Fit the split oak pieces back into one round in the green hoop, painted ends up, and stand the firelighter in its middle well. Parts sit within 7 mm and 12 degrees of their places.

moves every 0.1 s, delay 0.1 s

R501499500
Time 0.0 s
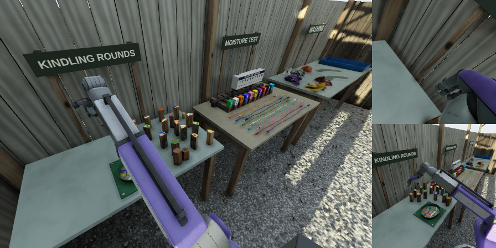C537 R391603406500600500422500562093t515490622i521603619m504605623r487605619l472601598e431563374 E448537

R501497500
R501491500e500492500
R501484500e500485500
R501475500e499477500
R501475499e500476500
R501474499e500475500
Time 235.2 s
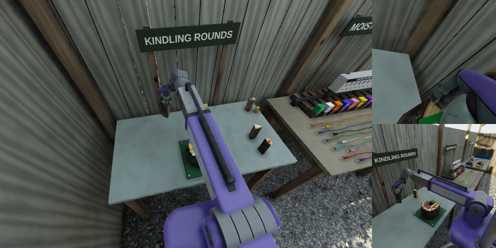C550 R466653420500600500417500556037t514517622i525569623m506567623r492529564l483531556e503605384 E488550

Rt504537487i497479494m499482492 B508559500
Rt504536488i497480495 B507555500
Rt504535488m499483493 B507548500
Rt505535488 B506541500
Rt505534489 B505532500
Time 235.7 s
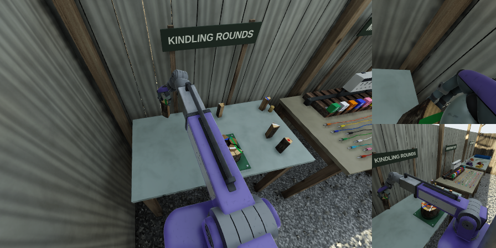C550 R463654421500600500417500556037t514517622i525569623m507567623r492529564l483531556e498606385 E488550

B503525500
B502516500
B501508500
Rt505533489i497481495m498484493
hold
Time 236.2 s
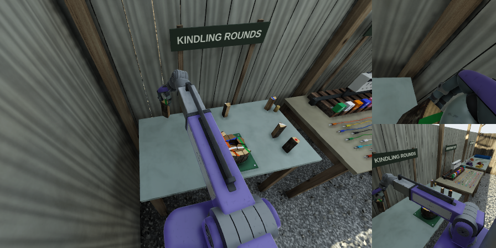C550 R466652422500600500418500557037t514517622i525569623m507567623r492529564l483531556e499605385 E488550

hold
Rt504535488i496480494
Rt504537487i496479494m500483493
Rt504538486i497478494
Rt504539486i497477494m500482493
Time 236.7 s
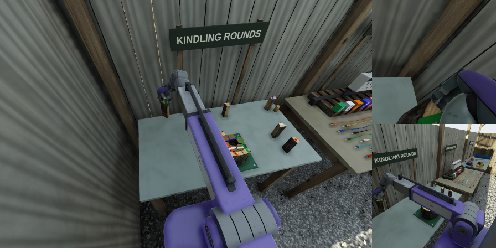C550 R465653422500600500418500557037t516516622i524570623m505567622r492529564l483531556e498605385 E488550

Rt504539485
hold
Rt504538486m501483493
Rt503536487i498478494m501484493
R502498499500501500500t502535488
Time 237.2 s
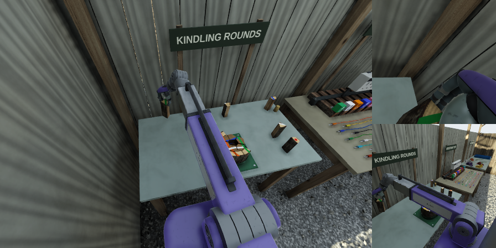C550 R465653422500600500418500557036t516517622i523570623m505567623r492529564l483531556e498605385 E488550

R506498498500503500500t502534489i499479495
R511499497500507500500m500485494
R519499495500513500500t501533489i498480495
R524499494500518500500
R528498493500521500500t502532490i497481495m499485494
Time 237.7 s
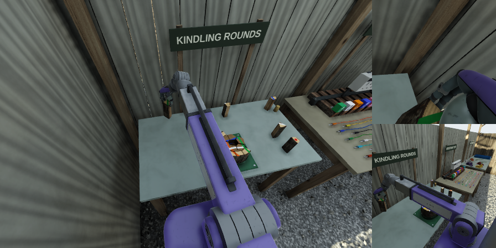C550 R470653421500600499425501566037t515516622i524569623m506567623r492529564l483531556e499605382 E488550

R529498493500522500500m499486494
R529499493501522500500t503531490
R529499493501522500500t503532490
R530499493500522499500t503534489i497481495m500485494
R530499493500521499500t503535488i497480494m500484493
